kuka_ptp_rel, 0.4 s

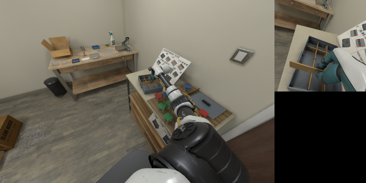R joints 27 50 68 43 -63 24, 520 -615 116, 13 21 -97, 81 -59 -2, 0, tips 15 39 124, 24 51 126, 6 54 125, -10 43 56, -22 42 50. Torso joints 395. Base. Head -40 43. Camera 62 -59 661, 55 -46 -69, -64 -77 1

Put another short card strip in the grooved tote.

PTP_REL {A1 1.51, A2 -0.85, A3 -2.59, A4 -1.35, A5 1.55, A6 -2.99}
SET_base({forward -0.5, left -0.3, turn_left 0.01})
